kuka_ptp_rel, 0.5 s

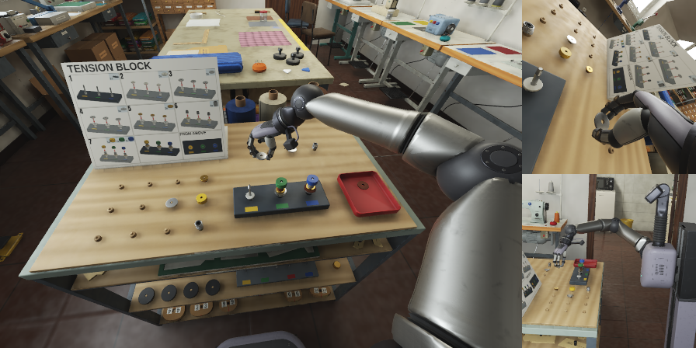R joints 120 40 63 86 -52 -50 -26, 561 -64 88, 2 1 -100, 52 86 2, 26, tips 13 19 105, 20 58 106, 5 58 105, -9 36 47. Torso joints 619. Base. Head -7 47. Camera 130 -11 472, 68 -8 -73, -12 -99 0

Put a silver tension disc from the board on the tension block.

PTP_REL {A1 8.98, A2 3.99, A3 -1.97, A4 17.82, A5 -2.01, A6 2.87, A7 9.59}
GRIP(10.8)
SET_thumb({thumb_x 0.0, thumb_y 1.4, thumb_z -0.1})
SET_index({index_x -0.2, index_y -1.6, index_z -1.0})
SET_ring({ring_x 0.1, ring_y 0.9, ring_z 0.1})
